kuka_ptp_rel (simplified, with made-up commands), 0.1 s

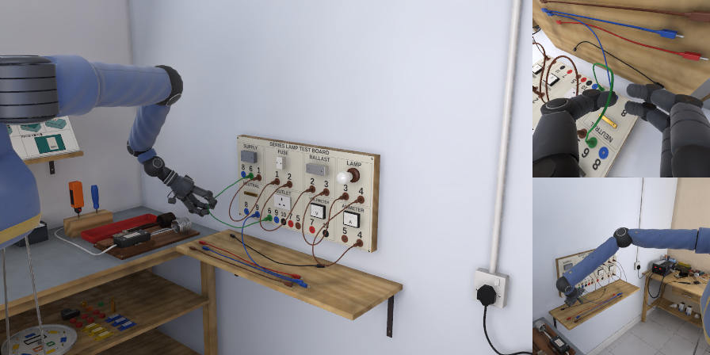R joints 89 4 -131 61 -84 -21 88, 973 -236 977, 30 -70 -64, 50 69 -52, 12, tips 0 -18 159, 15 17 160, -15 17 160. Torso joints 888. Base. Camera -831 -1059 1577, 92 31 -24, 32 -95 -1

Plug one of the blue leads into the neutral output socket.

PTP_REL {A1 1.36, A2 1.31, A3 -0.55, A4 5.85, A5 -0.03, A6 -0.51, A7 4.27}
GRIP(12.2)
SET_torso({t1 2.0})
